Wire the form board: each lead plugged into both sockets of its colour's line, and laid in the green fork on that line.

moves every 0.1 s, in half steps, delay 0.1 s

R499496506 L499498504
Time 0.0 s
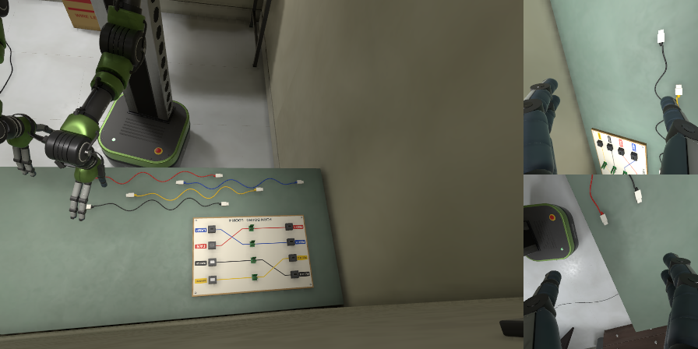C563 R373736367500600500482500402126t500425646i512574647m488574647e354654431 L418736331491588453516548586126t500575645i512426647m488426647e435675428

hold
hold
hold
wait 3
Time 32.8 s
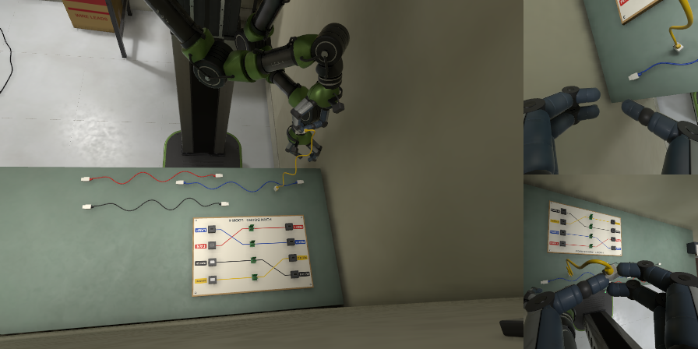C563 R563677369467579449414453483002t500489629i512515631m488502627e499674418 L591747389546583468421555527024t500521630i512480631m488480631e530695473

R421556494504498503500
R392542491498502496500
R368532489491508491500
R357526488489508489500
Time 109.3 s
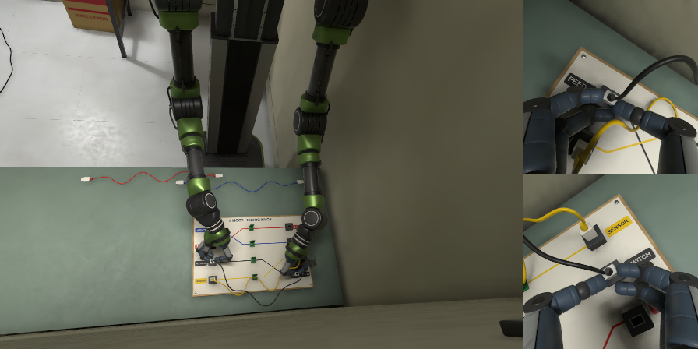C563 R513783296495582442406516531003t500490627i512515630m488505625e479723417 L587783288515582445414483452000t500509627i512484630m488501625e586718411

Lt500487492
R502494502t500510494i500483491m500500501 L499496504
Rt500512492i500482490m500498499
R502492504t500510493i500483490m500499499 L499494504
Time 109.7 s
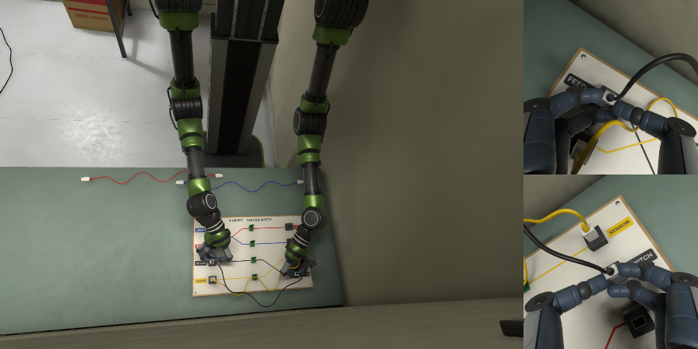C563 R513783296495581442406516531002t500490627i512515631m488502625e479723417 L587783288515582445414483452000t500509627i512484631m488501626e586718411

Rt500512492i500481489m500498499 L497492504
R501490504t500513492i500480489m500497499
R501488504 L497490504t500487492i500519489m500505497
Ri500479488
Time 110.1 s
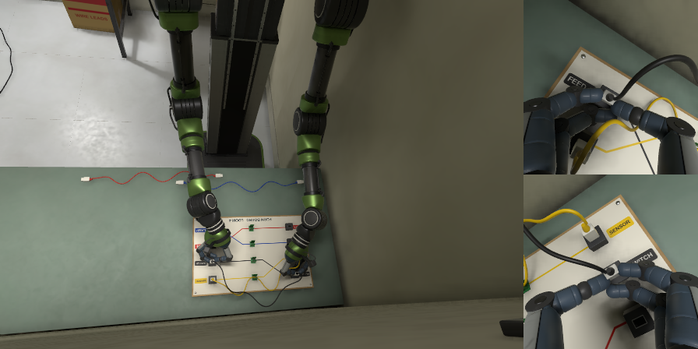C563 R513783296495582442406516531000t500491628i512516631m488501625e479724417 L587783289515582445414483452000t500509627i512484631m488501626e586718412

R501488504 L497490504
L497488506
hold
R501488504t500513492i500478487m500497499 L499488504
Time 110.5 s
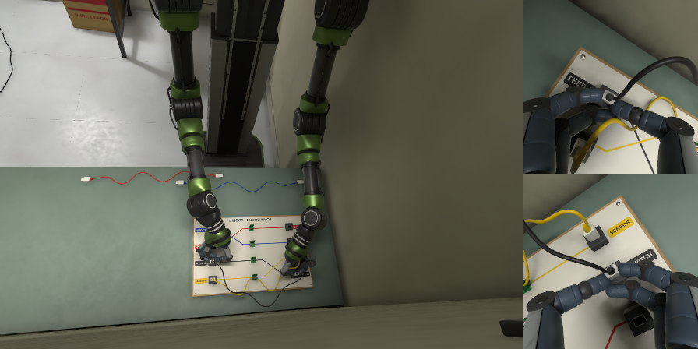C563 R513783296495582442406516531000t500491628i512516632m488501625e479724417 L587783289515582445414483452000t500508628i512483631m488501626e586718412

L498488502
L498486502
R501490504t500514491i500477485m500496498 Li500520488m500506497
R499490504
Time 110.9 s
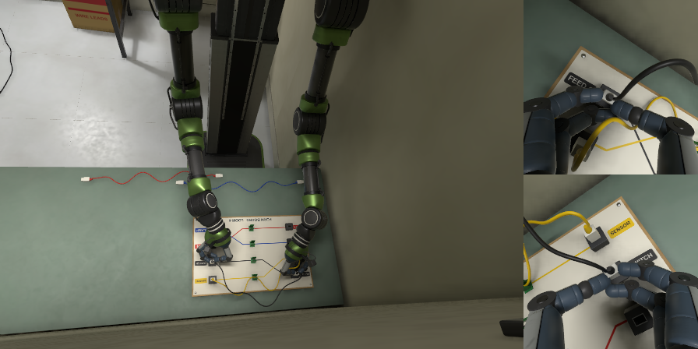C563 R513782296495581442406516531000t500491629i512516632m488501626e479724417 L587783289515582445414483452000t500508628i512484632m488501626e586718412

L499486504
R499490504 L498484502i500521487m500506496
R501494506 L496484502
Rt500510494i500479487m500499499
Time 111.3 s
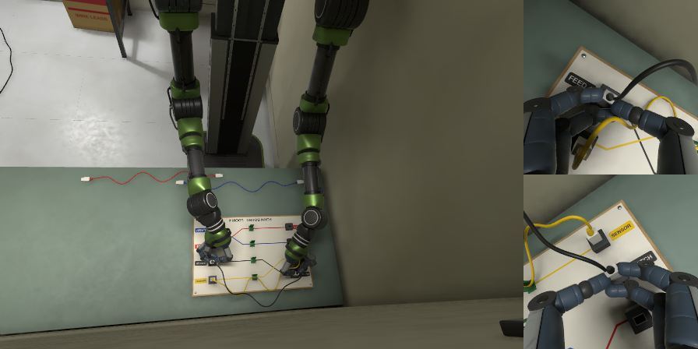C563 R513781296495581442406517531000t500491629i512516632m488500626e479724417 L587782289515582445414483452000t500509628i512484632m488502627e586718413

R499498504t500506497i500481489m500502501 L498486502
R499496504t500504499i500483490m500503502 L498484502
R499494506
R499494506t500506497 L497482504
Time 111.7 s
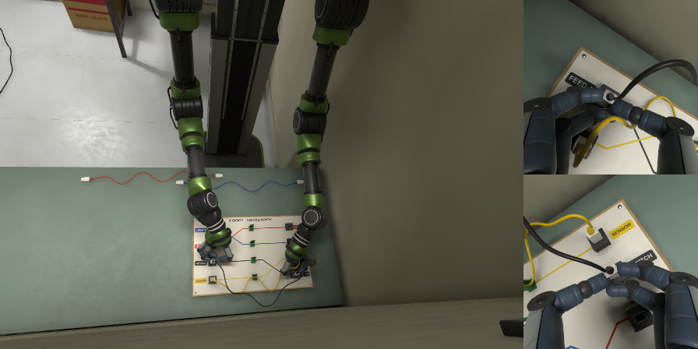C563 R514781296495581442406516531002t500490630i512515632m488502627e479724418 L587782289515582445414483452000t500509628i512484632m488502627e586718413

R499492506 L497482504
R499492504 L497484504
R498494502 L498492502
R498494500 L500492500t500484489i500518491
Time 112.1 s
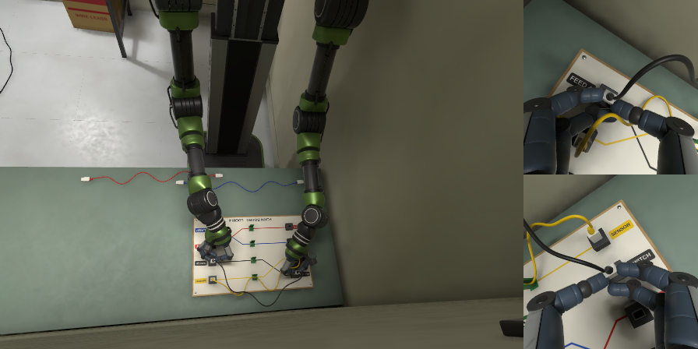C563 R513780297495581442406516531002t500489630i512515632m488503628e479724418 L587780290515582444414483452000t500509628i512484632m488502627e586719413

R498492500 L502490500
R498486502 L500486502
R499484504 L501484504
R501484504 L501486504
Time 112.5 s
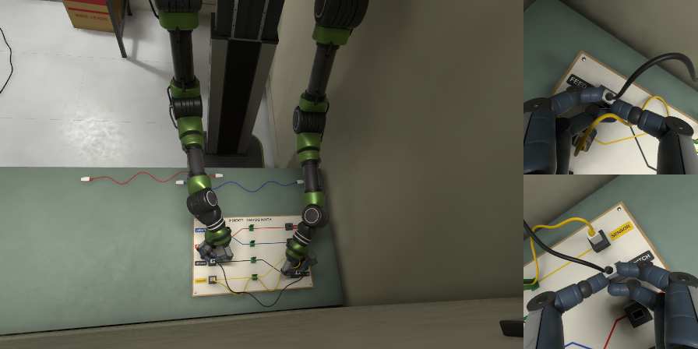C563 R513778297495581442406516531002t500489630i512515632m488503628e479724418 L587779289515582444414483452000t500508628i512483632m488502627e586719414

R500490502
hold
hold
hold
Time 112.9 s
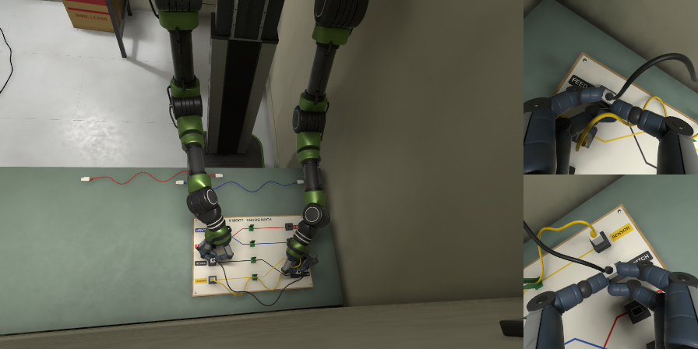C563 R513777297495581442406516531002t500489630i512515632m488503628e479724418 L587777289515582444414483452000t500508628i512483632m488502627e586719414

hold
hold
L498496502
R499496506 L498496502
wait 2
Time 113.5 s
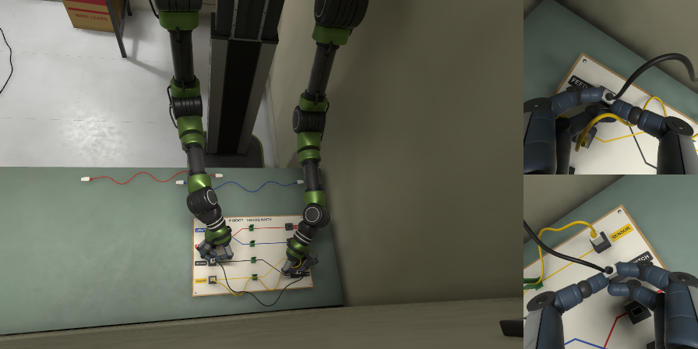C563 R513777297495581442406516531002t500489630i512515632m488503628e479724418 L587777289515582444414483452000t500508628i512483632m488502627e586719414

hold
hold
R500484502t500505498i500487492m500502500 L499484504t500488492i500517492m500503498
R500468502t500504498i500488493 L499468504t500490494i500515493m500502499
R500452502i500489494m500503501 L498450502t500492495i500513494m500501500
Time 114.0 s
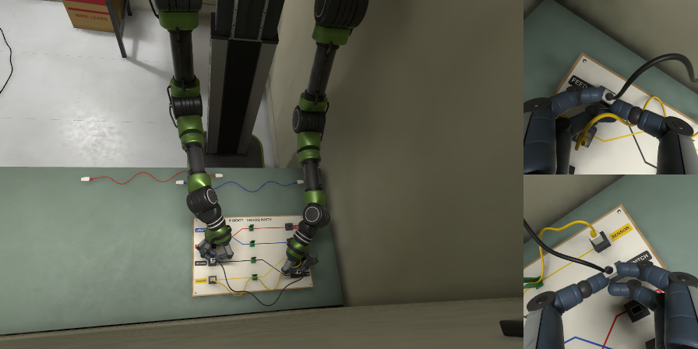C563 R513775297495581442406516531003t500489631i512515632m488504628e478724419 L587776290515582444414483452000t500508628i512483632m488502627e586719414

R500442502t500504498i500490495 L500440502t500493496m500500499
R500438502t500503498 L500436502i500511495m500499500
R498438500m500501501 L500438502t500494497
R498454502m500501501 L500454502
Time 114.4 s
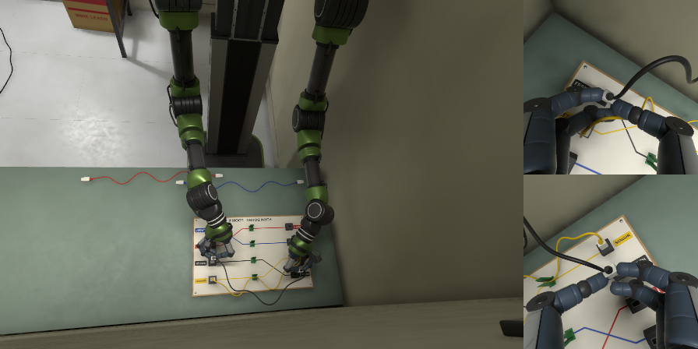C563 R513766298495581442406516531005t500488631i512514632m488506629e478724419 L587766290515582444414483452000t500508629i512484632m488500628e586720416

Ri500491496 Lt500495497i500510496
hold
Rm500501500
hold
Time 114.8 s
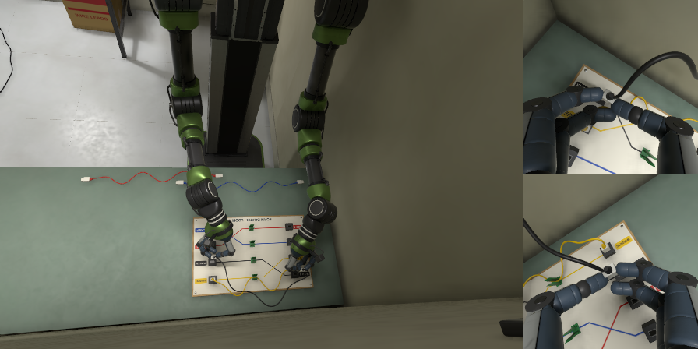C563 R513763298495581442406516531005t500488631i512514632m488507630e478724419 L587763290515582445414483452000t500509629i512483633m488500628e586720416

Lm500500501
Ri500492496
Lt500495497
hold
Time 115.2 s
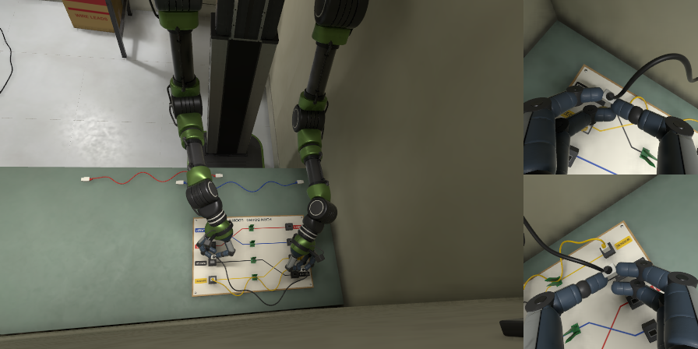C563 R513763298495581442406516531006t500488631i512514632m488507629e478724419 L587763290515582444414483452000t500509629i512483633m488500629e586720416

R500496502 L500496502
R500488500e501488496 L500486502e499488496
R500470500e501472496 L500470502e499472496
R500450502e501456496 L498450502e499454496
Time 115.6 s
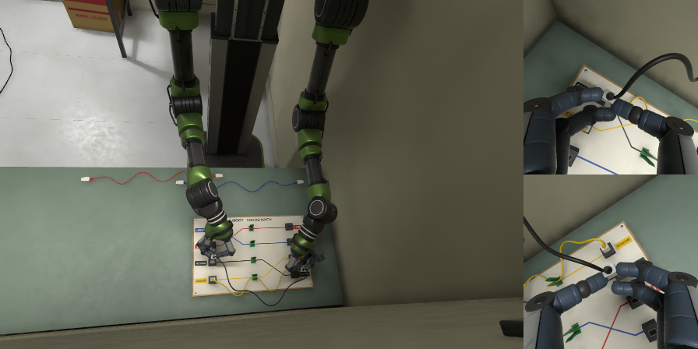C563 R513762297495581442406516531006t500488631i512514632m488507629e478723419 L587762290515582445414483452000t500509629i512484633m488500629e586718416

R500436502e501446496 L498436502e499444496
R501432504e501442496 L498432502e499442496
R498436502e501442496 L498434502e499442496
R498440502e501442496 L500438502e499442496
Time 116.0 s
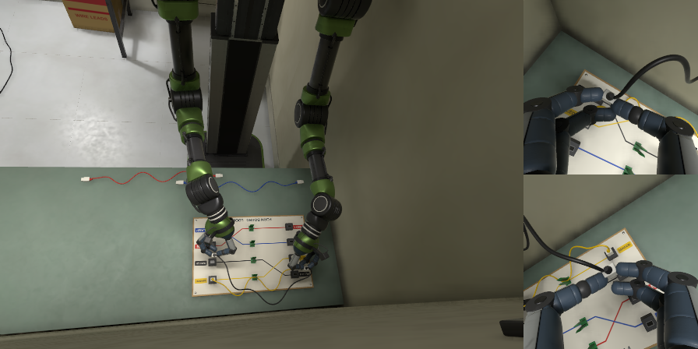C563 R513752298495581442406516531006t500488631i512514632m488507629e478714419 L587752290515582444414483452000t500509629i512484633m488500629e586710416

R498448500e501442496 L500448502e499442496
R500464502e502452498 L500464502e499450496
hold
hold
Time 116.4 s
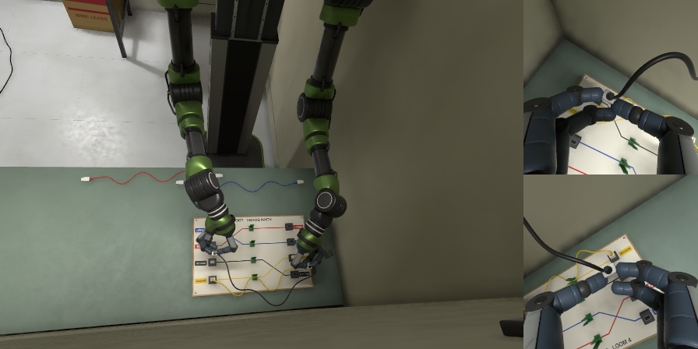C563 R513745297495581442406516531006t500488631i512514632m488507629e478706419 L587745290515582445414483452000t500509629i512484633m488500629e586702416

hold
hold
hold
hold
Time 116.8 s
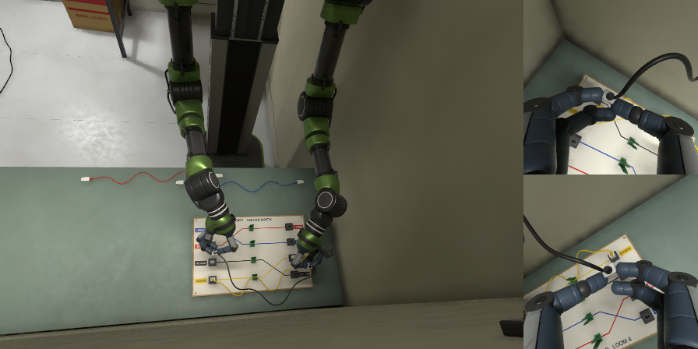C563 R513745297495581442406516531006t500488631i512514632m488507629e478706419 L587745290515582445414483452000t500509629i512484633m488500629e586702416

hold
R498498502 L500498502500500498500
R494498503501496506500 L503498506501506494500
R489500505502492514500 L505500511504512485500
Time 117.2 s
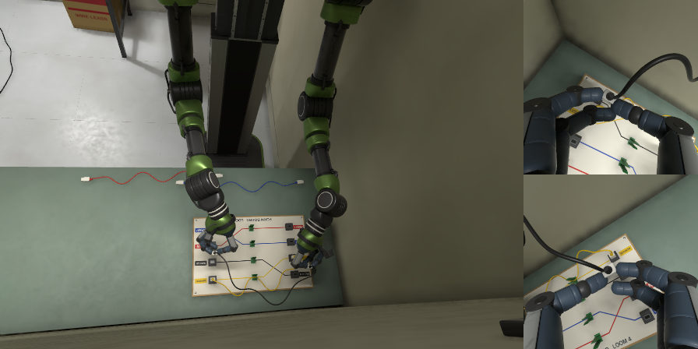C563 R513745298495581442406516531006t500488631i512514632m488507629e478706419 L587745290516582445414484452000t500509629i512484633m488500629e586702416

R481500508503484524500 L510500519507518477500
R477500511506480530500 L513500525510524468500
R473500513506476535500 L517500526512528464500
R471502514507474537500 L518500528514530464500
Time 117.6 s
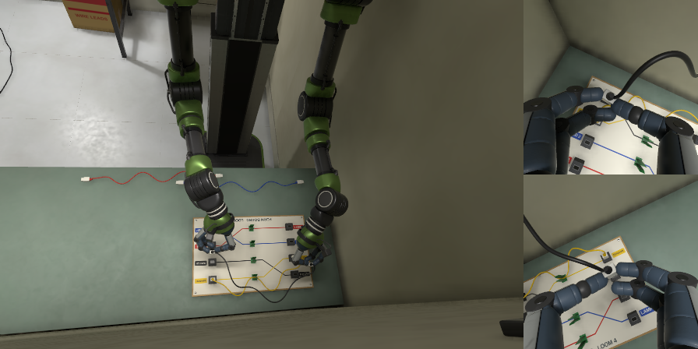C563 R510746299490582443403504524006t500488631i512514632m488507629e478706419 L589746292520582446408496460000t500509629i512484633m488500629e586702416

R470502514509472537500 L520502528514532464500
R470502514508472535500 L520502530514532464500
R469502512510472535500 L520502530516532464500
R470502514510472535500 L520502530516532466500
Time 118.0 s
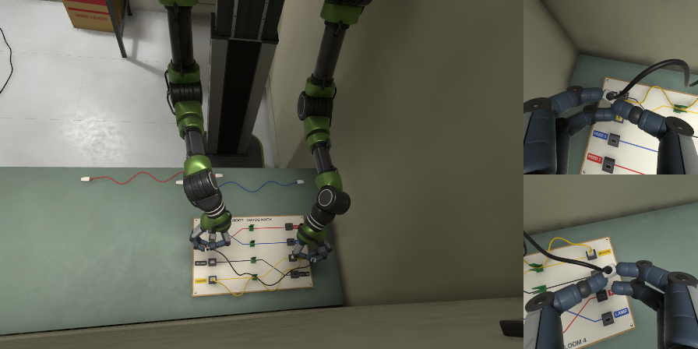C563 R506746301482581444402484508006t500488631i512514632m488507629e479706417 L592746296527580447404517477000t500509629i512484633m488500629e586702416

R470500514512470535500 L518500530518532465500
R468502514512470535500 L520500530518532467500
R468502514514470534500 L520500530520532467500
R468502514514470532500 L520502530520532467500
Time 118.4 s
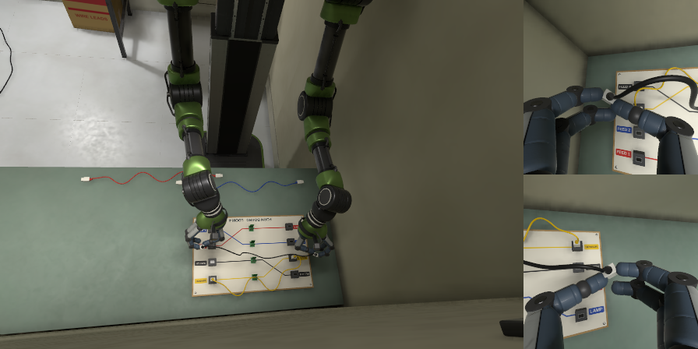C563 R501747302475580446407465491006t500488631i512514632m488507629e479705415 L595747301533580449407536497000t500509629i512484633m488500629e586702416

R468502514516470532500 L520502530522532469500
R468502514518468530500 L520502532522532469500
R468502514520468530500 L522500531525532471500
R466502514520468530500 L522502531527532470500
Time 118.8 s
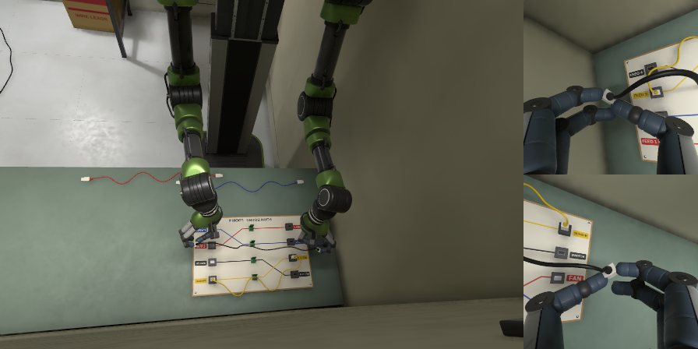C563 R495747305470580448419450470006t500488631i512514632m488507629e479704412 L599747306538579452417552521000t500509629i512484633m488500629e586701415

R466504514522468529500 L522502531527532472500
R466504514524468527500 L520502532529530472500
R468504516526470527500 L518504534529530474500
R468506520527470525500 L516504534531530476500
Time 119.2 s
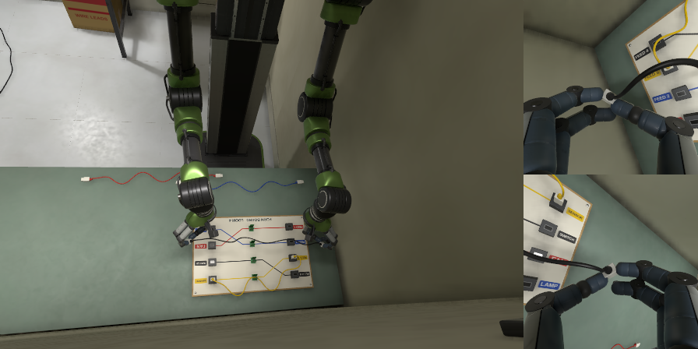C563 R490748306467581452432444452006t500488631i512514632m488507629e479703410 L602748310542580456429559540000t500509629i512484633m488500629e585701414

R471506522527470523500 L514506534533530478500
R471510526527470523500 L513508537533528478500
R467520542521476524500 L509518555531522476500
R463532561515482526500 L504532580525516475500
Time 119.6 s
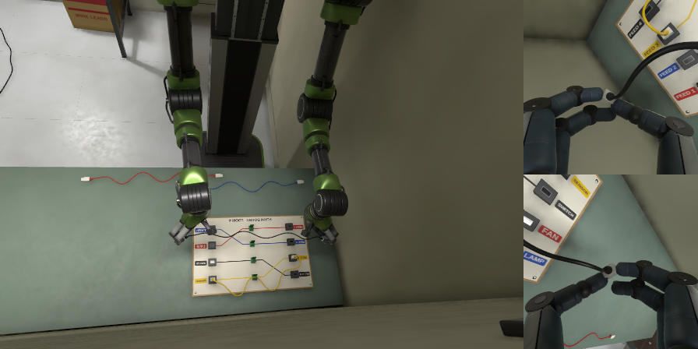C563 R484750311463583459451445432006t500488631i512514632m488507629e480702407 L605750317546581464447558562000t500509629i512484633m488500629e585700412

R464544583512488529500 L493546604521510473500
R468554599510490531500 L483556617517506474500
R473560608512492533500 L475562622515504474500
R476566612514490532500 L471566625515502474500
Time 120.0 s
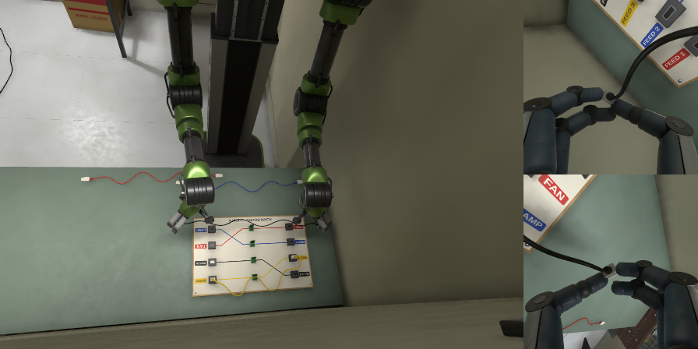C563 R479758325453579461465443426006t500488631i512514632m488507629e479706417 L604758334556577470459557571000t500509629i512484633m488500629e582705424

R478566610514490534500 L469568623517502474500
R478568610517490536500 L469570621519502473500
R479568605519492538500 L471572619521502473500
R480570597521492538500 L472574612523502475500
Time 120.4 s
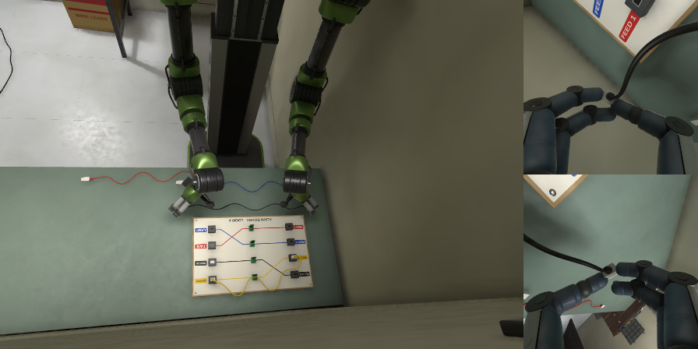C563 R475769342440572465480444420006t500488631i512514632m488507629e477708428 L599769353567571476468556577000t500509629i512484633m488500629e580708437

R485578574528498527500 L480580583528498484500
R492586547535504518500 L488584548535494494500
R497580521537508509500 L494578519538490497500
R501568504537510509500i500491495 L498566502538488499500
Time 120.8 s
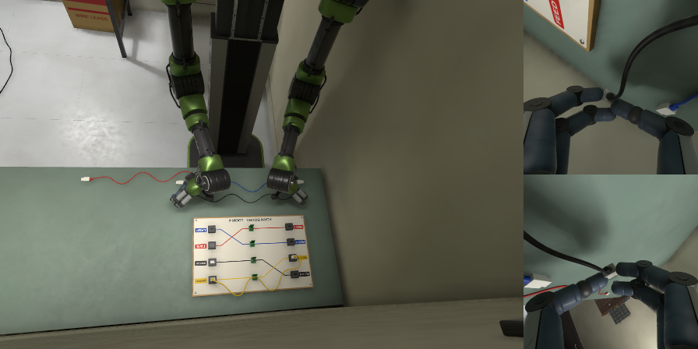C563 R473780351432568474487454412006t500488631i512514632m488507629e478708428 L597780364572568487471547584000t500509629i512484633m488500629e580708438

R500548498534510510500t500505498m500499500 L498548498536490497500
R500532500530510510500i500490495 L500532500530492496500
R501518504t500506497m500499499 L498518502522494497500
R501512504510504503500i500489494m500499499 L499512504
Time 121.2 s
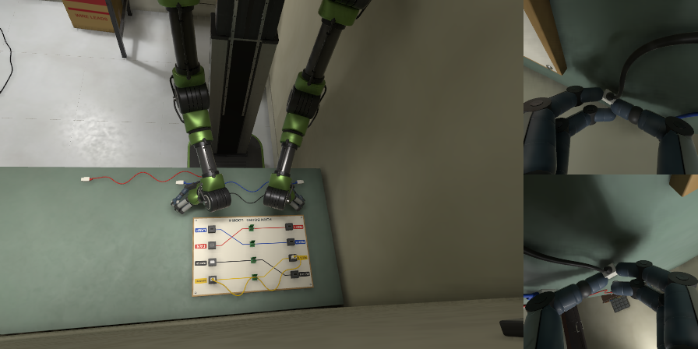C563 R473788351426567492484471406005t500488631i512514632m488507629e485703410 L597788363574567505467529590000t500509629i512484633m488500629e576703419

Rt500505498i500491495 L501506504504498499500
Rt500503498i500492496m500501501
hold
Rt500504498i500491495
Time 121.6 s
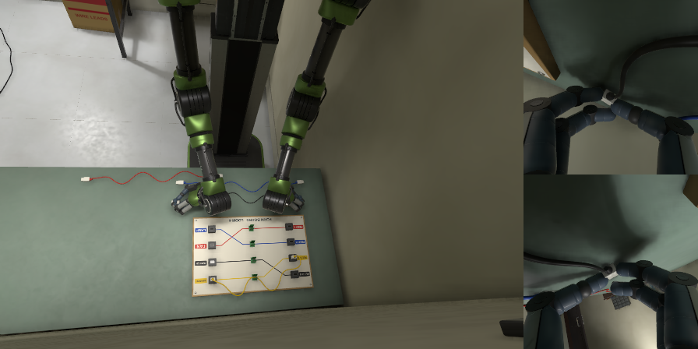C563 R473789352426567493484472405005t500488630i512514632m488507630e486702408 L597789364574567507466528590000t500509629i512484633m488500629e576702416

Rt500505498
Ri500490495m500499499
Rt500503499i500495498 Lt500498499i500505498
Rt500499500i500499500m500500501 Lt500499500i500501500
Rt500498500i500501500m500502501 Lt500501500i500499500m500498500
Rt500497500i500503500m500504501 Lt500503500i500497500m500497500
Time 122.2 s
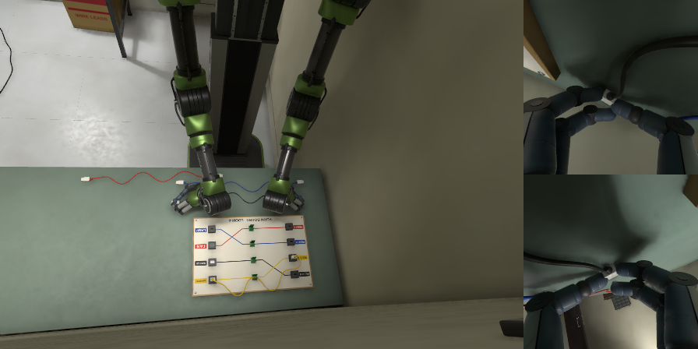C563 R473789352426567493484472405007t500487631i512514632m488507630e485702408 L597789364574567507466528590001t500510629i512483633m488500629e576702416

Rt500497500i500504500m500505500 Lt500504499i500496499m500495500
Rt500493499i500508500m500510500 Lt500508500i500493499m500487501
Rt500491499i500508499m500510500 Lt500509500i500492499m500484502
Rt500491499i500502499 Li500497499m500486502
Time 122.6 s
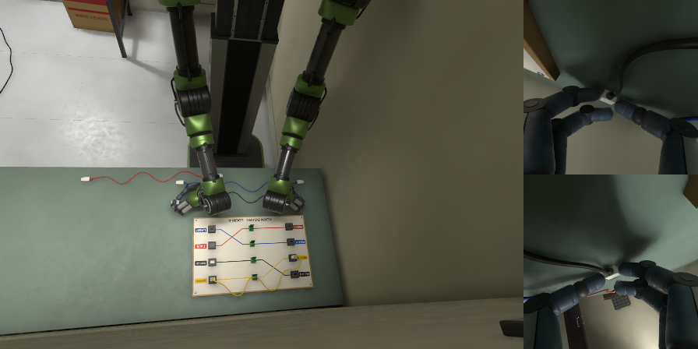C563 R473789352426567493484472405014t500484630i512518632m488512630e485702408 L597789364574567507466528590011t500514629i512479632m488494629e576702416

Rt500493500 Li500503499
Lt500503501i500505499
Lt500503501
Lt500503501
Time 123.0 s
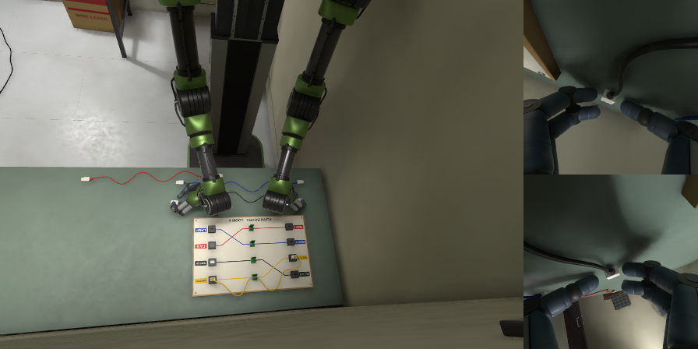C563 R473789351426567493484472405026t500477628i512521631m488519630e486702408 L597789364574567507466528590023t500520629i512478631m488481631e576702416

Rt500498502
Lt500503502
Lt500503502
Rt500498502 Lt500504502
R499494504496498499500t500499502 L498494502496502501500
R499480504488496498500 L499480504488504500500
R497466504479494497500t500499502 L499466504480506501500
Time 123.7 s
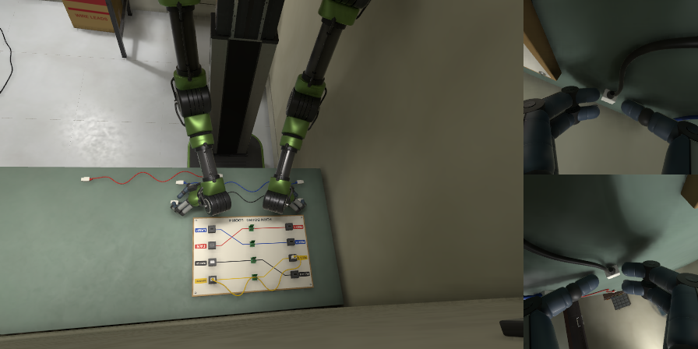C563 R473789351427567492484472405026t500477630i512521631m488519630e485703410 L597789363574567506466528590025t500522630i512479631m488480631e576702418

R499454506475492495500t500501500 L501454506474508501500t500500501
R499450506473492493500t500502499 L501450506472508502500t500498499
R499450506473492493500 L501450506472508502500
R499452504473492493500 L501452504472508502500t500498499
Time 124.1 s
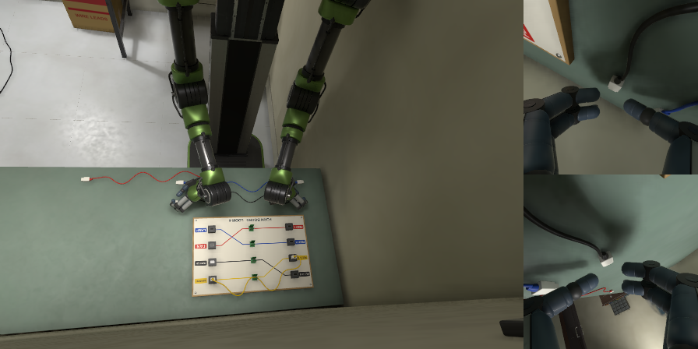C563 R473782352429568481486460409025t500478630i512521631m488520630e480707423 L597782364573568494469540586026t500523630i512480631m488480631e578707432

R498452502475492495500 L501452504474508501500
R498460502479494497500 L501460504478506501500
R499472504486496498500 L501472504
hold
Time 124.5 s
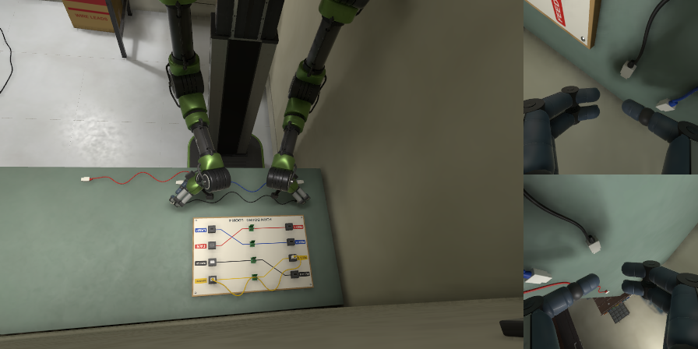C563 R473775352432567469488449415025t500478630i512521631m488520630e477708432 L597775364572567482472551581024t500521630i512480631m488480631e580708442

hold
hold
R500500500
hold
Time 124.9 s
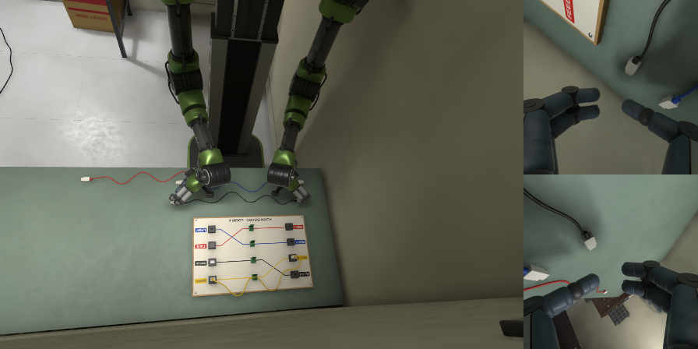C563 R473774352433567468489447416025t500478630i512521631m488520630e476708433 L597774364572567481473552581024t500521630i512480631m488480631e580708442

hold
R500500502 L500500502
R500502500 L500502502
hold
hold
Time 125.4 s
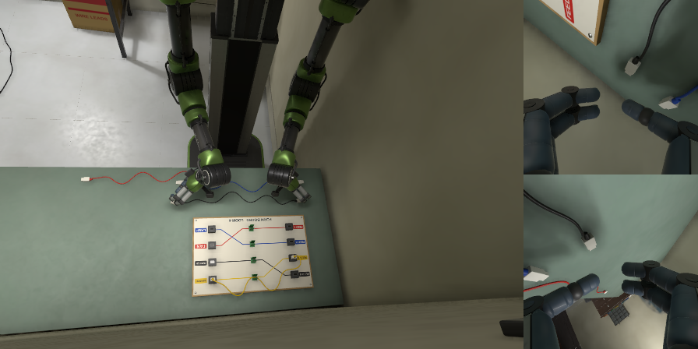C563 R473775352433566468489447416025t500478630i512521631m488520630e476708433 L597775364572567481473552581024t500521630i512480631m488480631e580708442

hold
hold
R498512502504508498500 L500512502502494502500
R498526502508516497500 L500528500506488503500
R498540500512524497500 L502542498513482504500
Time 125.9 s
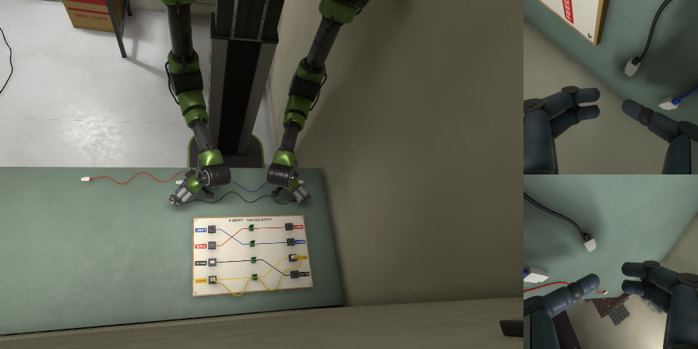C563 R473775352432567469487448415025t500478630i512521631m488520630e477708431 L597775364572567482471552581024t500521630i512480631m488480631e580708441

R498546498516528496500 L501548496519478506500
R498546498520530497500 L502548498523478505500
R498542498524530499500 L500544498527478503500
R500534500527524503500 L500534498528482500500
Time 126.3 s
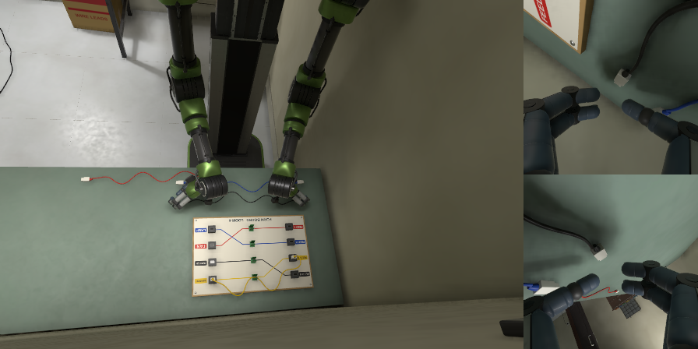C563 R472783352430570486474456414025t500478630i512521631m488520630e480706419 L597783364572570497461543581024t500521630i512480631m488480631e578706429

R500526500527516505500 L500526498530486498500
R500518500527510507500 L500518500526492497500
R500512500523506507500 L500514502520496497500
R500510500517502506500 L500510502
